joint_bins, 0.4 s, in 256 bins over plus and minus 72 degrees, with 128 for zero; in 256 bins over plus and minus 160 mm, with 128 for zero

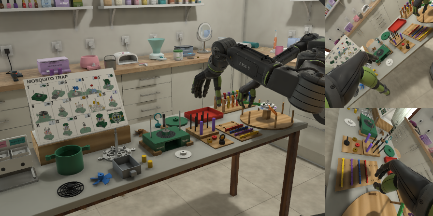R joints 91 36 -113 111 55 -41 49, 454 -48 125, -2 -1 -100, 72 70 -2, 16, tips 15 31 125, 24 62 125, 7 62 126, -10 40 66, -21 39 60. L joints 94 117 -77 122 107 -70 -15, 289 452 311, 0 0 -100, -94 35 0, 96, tips 15 12 123, 21 -106 124, 4 -106 125, -13 -107 122, -28 -104 102. Torso joints 441. Base. Camera -386 1272 646, 71 -62 -33, -66 -75 -2

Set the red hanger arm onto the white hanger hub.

108 102 146 118 104 66 200 42 128 128 128 128 128 128 128 128 128 128 128 128 128 128 128 128 128 128 128 128 128 128 255 128 128 128 128 128 128 128 128 128 128 128 128 128 128 128 127 128 128 128
